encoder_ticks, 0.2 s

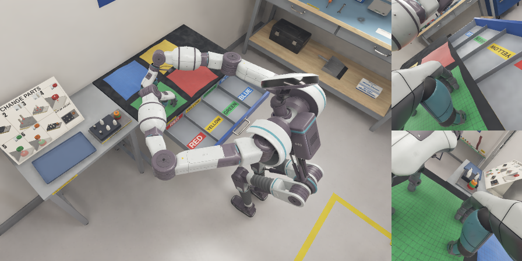R joints 122 -1 -83 43 110 -67 -52, 896 236 841, 1 1 -100, -1 100 1, 59, tips 22 18 153, 30 98 155, 6 98 154. L joints 122 58 -86 97 118 -68 -57, 728 234 841, 0 -1 -100, 0 100 -1, 59, tips 21 -18 153, 30 -98 155, 5 -98 154. Torso joints 276. Base. Camera -5 928 2158, 31 -44 -84, -75 -66 7
3436,2032,1109,2541,3296,1290,1461,59,22,18,153,30,98,155,6,98,154,3434,2711,1065,3152,3394,1279,1396,59,21,-18,153,30,-98,155,5,-98,154,276,0,0,2048

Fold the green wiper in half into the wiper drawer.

3433,2030,1109,2536,3295,1291,1458,60,21,17,153,30,98,155,6,98,154,3430,2710,1065,3150,3393,1281,1393,60,21,-18,153,30,-98,155,6,-98,154,276,0,0,2048
